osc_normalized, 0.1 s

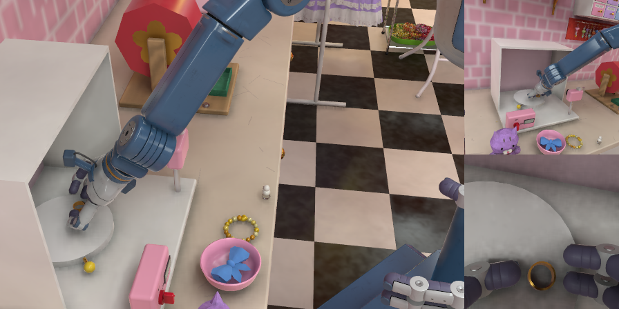R 747 -385 882, 40 -53 -75, -61 -76 21, 31, tips 0 -24 129, 12 24 131, -12 24 131. L 582 177 1183, 30 -95 -6, -95 -31 8, 126, tips 0 75 145, 12 -74 147, -12 -74 147. Camera 962 348 1592, -48 -61 -64, -79 61 1

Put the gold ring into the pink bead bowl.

[0.000, 0.000, 0.000, 0.000, 0.000, 0.000, 0.50, 0.000, 0.000, 0.000, 0.000, 0.000, 0.000, 0.000, 0.000, 0.000, 0.000, 0.000, 0.000, 0.000, 0.000, 0.000, -1.00, 0.000, 0.000, 0.000, 0.000, 0.000, 0.000, 0.000, 0.000, 0.000]
